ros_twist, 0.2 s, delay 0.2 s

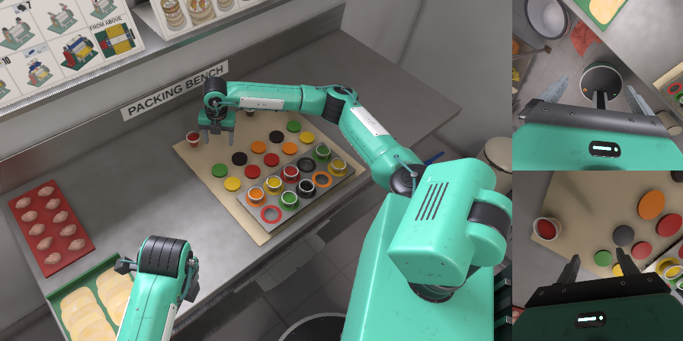R 652 -429 104, -1 1 -100, -96 -27 0, 70. L 482 134 261, 0 0 -100, 0 -100 0, 110. Base. Camera 261 348 1083, 19 -57 -80, -94 -35 3

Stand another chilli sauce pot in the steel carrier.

right_twist: {linear: {x: 0.189, y: -0.046, z: -0.021}, angular: {x: 0.00, y: 0.00, z: 0.00}}
right_gripper: {position: 0.070}
left_twist: {linear: {x: 0.000, y: 0.000, z: 0.000}, angular: {x: 0.00, y: 0.00, z: 0.00}}
left_gripper: {position: 0.110}
cmd_vel: {linear: {x: 0.000, y: 0.000}, angular: {z: 0.00}}
